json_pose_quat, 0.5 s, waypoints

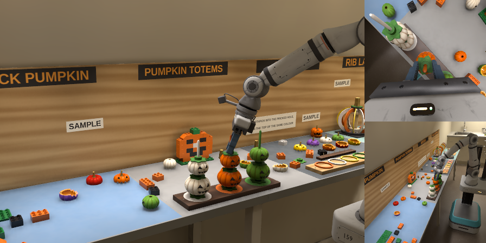R 343 -392 960, 26 -22 -94, -64 -77 0, 35. Base. Camera 1152 578 1334, -52 -82 -22, -84 54 1
{"arm": {"position": [0.343, -0.392, 0.960], "rotation": [0.061, 0.926, -0.334, 0.163], "gripper": 0.035}, "base": [0.000, 0.000, 0.000]}

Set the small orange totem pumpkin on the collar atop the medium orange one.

{"arm": {"position": [0.293, -0.410, 0.982], "rotation": [0.033, 0.968, -0.188, 0.165], "gripper": 0.069}}
